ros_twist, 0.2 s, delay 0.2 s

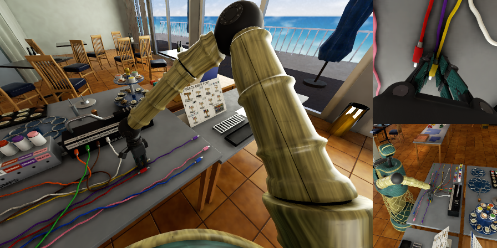R 597 110 844, 1 0 -100, 90 44 1, 16. Base. Camera 134 -20 1427, 76 -18 -62, -22 -97 0

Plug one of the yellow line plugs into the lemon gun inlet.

twist: {linear: {x: 0.012, y: 0.008, z: 0.103}, angular: {x: 0.00, y: 0.00, z: 0.51}}
gripper: {position: 0.000}
cmd_vel: {linear: {x: 0.000, y: 0.000}, angular: {z: 0.00}}
